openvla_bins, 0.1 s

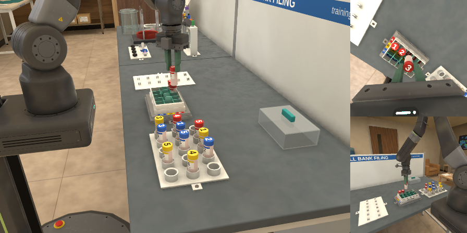R -7 -176 1095, 3 89 46, 82 24 -52, 26. Base. Camera 502, -3 -89 -46

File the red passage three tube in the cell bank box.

129 129 127 128 128 128 49 128 128 128
